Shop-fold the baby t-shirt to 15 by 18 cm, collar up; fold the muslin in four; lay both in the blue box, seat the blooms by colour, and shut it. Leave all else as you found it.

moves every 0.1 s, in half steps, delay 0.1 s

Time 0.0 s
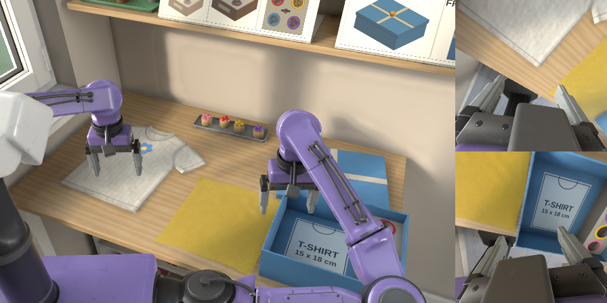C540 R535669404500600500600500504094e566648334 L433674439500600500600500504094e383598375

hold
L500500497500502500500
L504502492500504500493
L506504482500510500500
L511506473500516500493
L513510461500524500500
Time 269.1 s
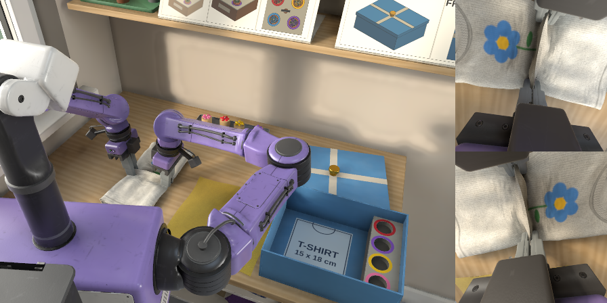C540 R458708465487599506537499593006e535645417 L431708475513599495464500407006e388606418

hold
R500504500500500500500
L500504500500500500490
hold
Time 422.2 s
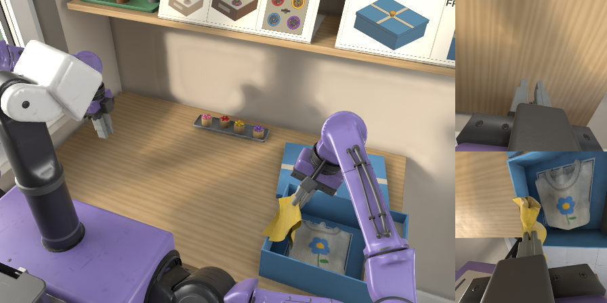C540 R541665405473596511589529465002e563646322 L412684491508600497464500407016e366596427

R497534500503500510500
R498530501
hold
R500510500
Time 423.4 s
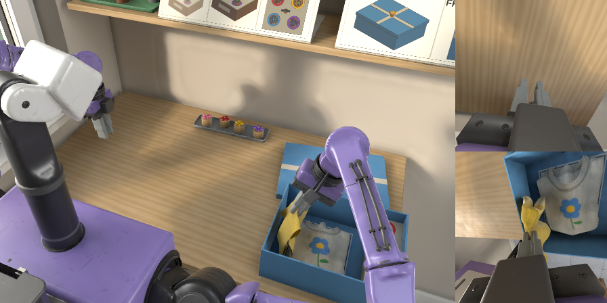C540 R540671405468594513587534465002e563649320 L412684491508600497464500407016e366596427

hold
hold
hold
hold
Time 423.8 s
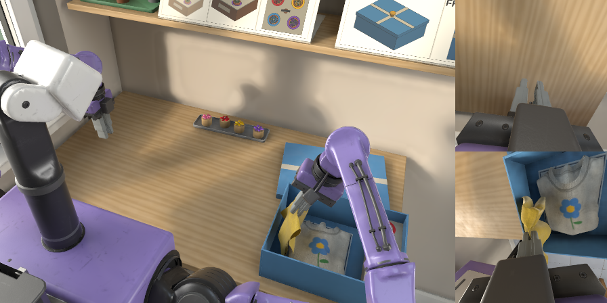C540 R540671405468594513587534465002e563649320 L412684491508600497464500407016e366596427

hold
hold
hold
hold
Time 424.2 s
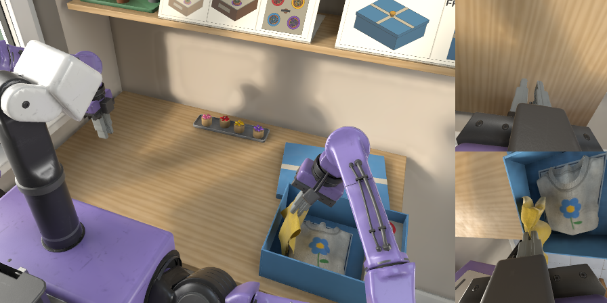C540 R540671405468594513587534465002e563649320 L412684491508600497464500407016e366596427

hold
hold
hold
hold
R525510490502500506500
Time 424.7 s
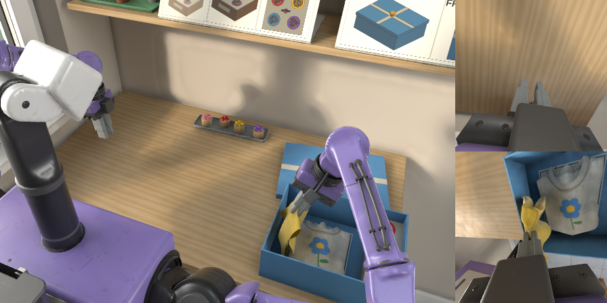C540 R540671405468594513587534465002e563649320 L412684491508600497464500407016e366596427

R550520480504500512500
R576534470505500516500
R590544465507500518500
R590556465505500516500
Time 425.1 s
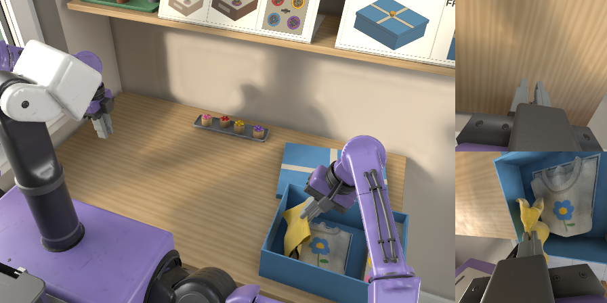C540 R547673402463592515585540466002e562653317 L412684491508600497464500407016e366596427

R584564468506500513500
R576572470504500512500
R570574472504500512500
R561574476503500510500
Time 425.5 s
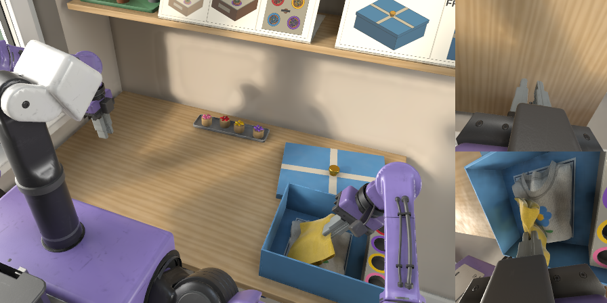C540 R561684397455588517582548468002e560660311 L412684491508600497464500407016e366596427

R553570480503500507500
R543564483503500507500
R534556485
R527546489
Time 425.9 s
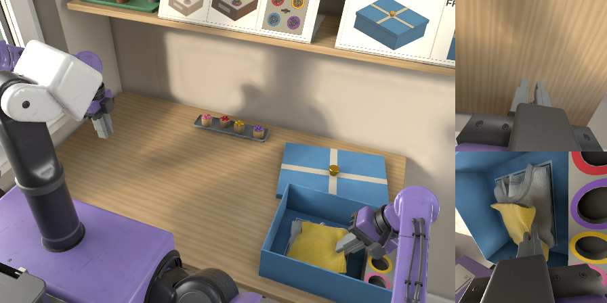C540 R568694394451585519579552469002e559663310 L412684491508600497464500407016e366596427

R521536491
R516526495
R510520497
R506512498
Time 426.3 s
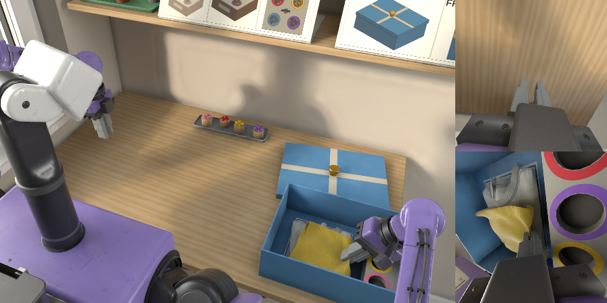C540 R571699393451585519579553469002e558663309 L412684491508600497464500407016e366596427

hold
hold
hold
R500500500
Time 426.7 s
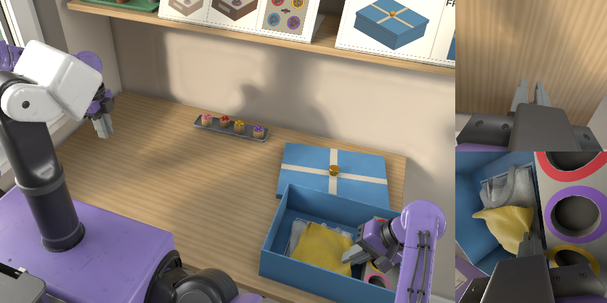C540 R572700393451585519579553469002e558663309 L412684491508600497464500407016e366596427

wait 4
R500500500501500502510
R500500500501500502506
hold
hold
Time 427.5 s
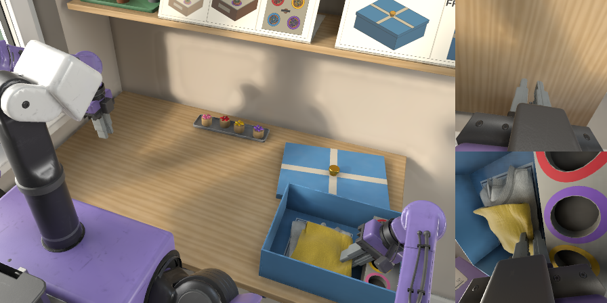C540 R572700393451585519579553469007e558663309 L412684491508600497464500407016e366596427

R500498500500500500509
hold
R500498500499500498503
R502498499
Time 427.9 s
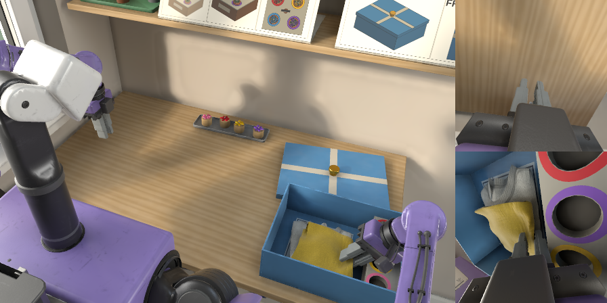C540 R571700393451585520579553469016e558663309 L411684491508600497464500407016e366596427

R506496498
R507490497499500498500
R510486497499500496504
R509482495498500494500
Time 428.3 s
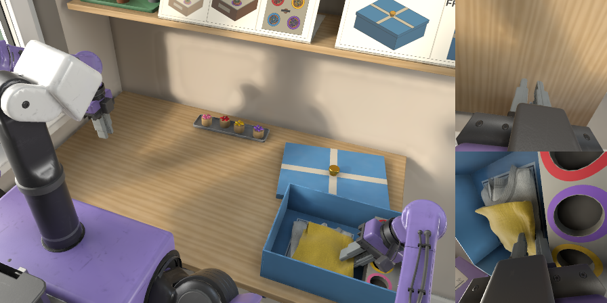C540 R572699393451585519579552469023e559663309 L412684491508600497464500407016e366596427

R507480497497500493500
R504476499497500490500
R503470500498500488504
R503464503499500486500
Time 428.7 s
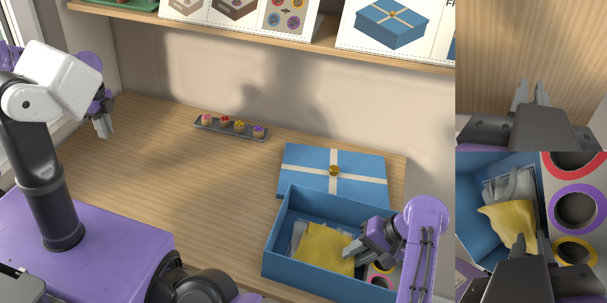C540 R573696392455587518581549468027e559662310 L412684491508600497464500407016e366596427

R503460503499500483500
R501458504498500481500
R499458506499500480505
R501460507499502480500
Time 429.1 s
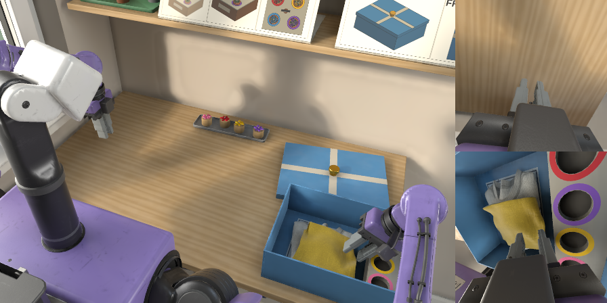C540 R574691393461591517585542468027e559662310 L412684491508600497464500407016e366596427

R498460510500504477503
R494462515500504477500
R487462526500506474503
R481460536499508473500
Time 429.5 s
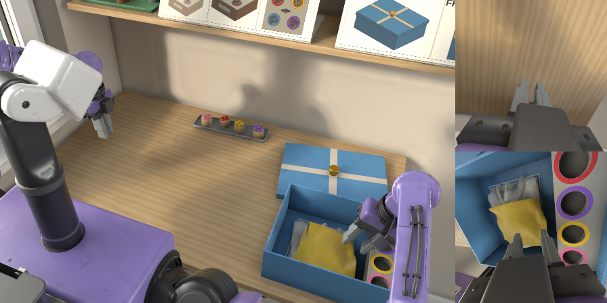C540 R573684394473595517589531466038e560660311 L412684491508600497464500407016e366596427

R474460544499510470504
R469460551500512469500
R466462553500512469500
R466464553502512470500
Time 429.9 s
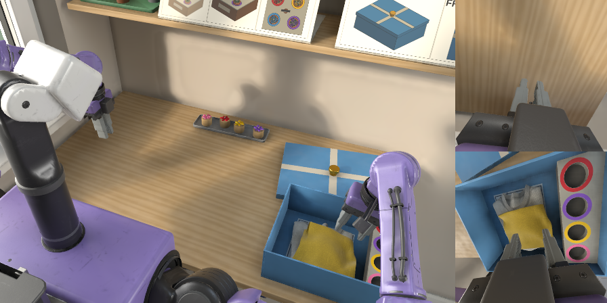C540 R570678401489598518591517461042e561655315 L412684491508600497464500407016e366596427

R466466551501512473504
R470470545501510476500
R475476539502508480500
R483484527501506486500
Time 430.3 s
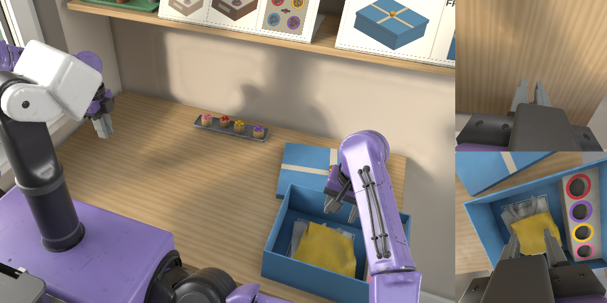C540 R565673408504598518590504456046e563649320 L412684491508600497464500407016e366596427

hold
hold
hold
hold
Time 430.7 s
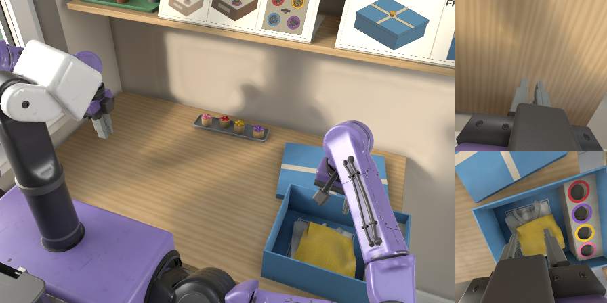C540 R563672411509598518589500454046e563647322 L412684491508600497464500407016e366596427

hold
L502500499
R498500501500498500500 L503500500 B500500502
R497500505 L504500499 B501500505
R495500509 L506500498 B501500508
R493500513500498500500 L509500498500502500500 B502500510
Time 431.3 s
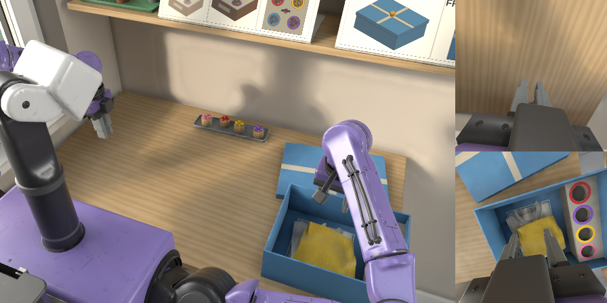C540 R562672413509598519590500456046e563647324 L411684491508600497465500406016e366596427

R493500513500498500500 L512500498 B502500511
R492500512500496500500 L519500498500504500500 B502500513
R494500512 L524500498500506500500 B502500515
R493500511 L529500497500506500500 B502500517
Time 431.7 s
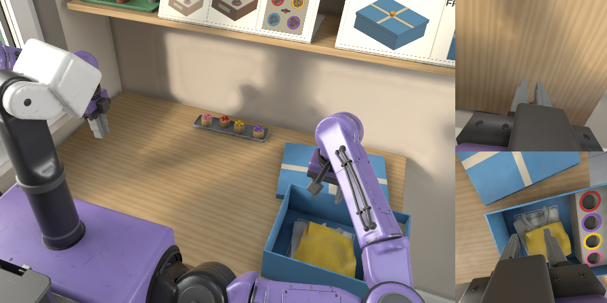C540 R560672419508598519591500460046e564646329 L409684491508600497467500406016e365596426

R493500511500498500500 L532500498500508500500 B503500518
R493500511500498500500 L537500498500508500500 B503500520
R495500509 L543500499500510500500 B504500521
R495500509500498500500 L548500499500510500500 B504500522
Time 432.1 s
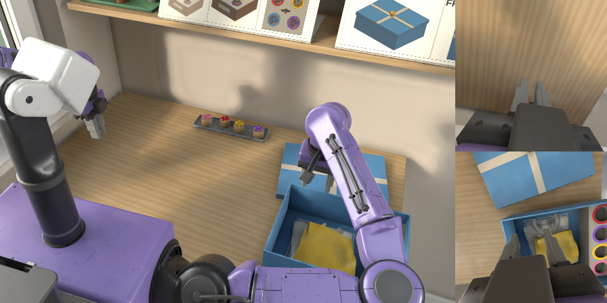C540 R555672428507598519594500466046e565644338 L406684490508600497468500405016e364596425

R493500508500498500500 L551500500500510500500 B504500523
R495500507 L556500499500512500500 B503500525
R495500507500498500500 L556500499500512500500 B503500525
R494498505 L558498499500512500500 B504500526
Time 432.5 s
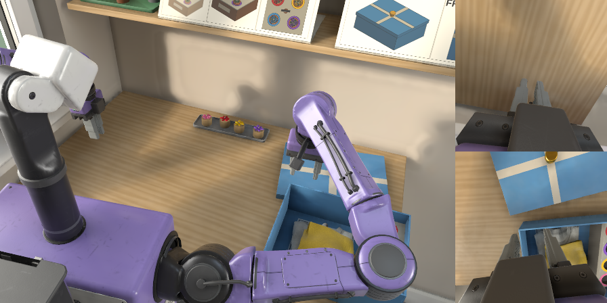C540 R548672440505598520596500474046e566643352 L405684490508600497469500405016e363597424

L561498499500512500500 B505500526
R498500504 L564500500500514500500 B504500527
L567500500500514500500 B504500526
L568500499499514498500 B504500526
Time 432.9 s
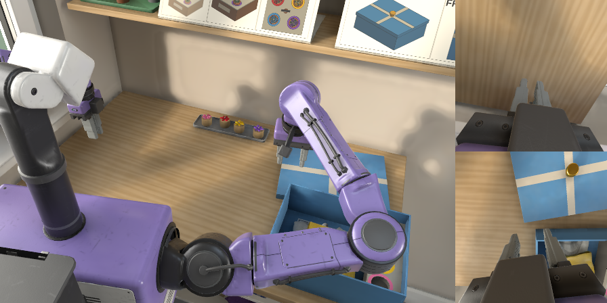C540 R541672451503598520598500481046e566643364 L404684490508600497469500405016e363598423

L568500499502514499500 B504500525
L568502501499514498500 B504500525
L567500500500514500500 B504500525
R500498497 L565498501500514500500 B504500524
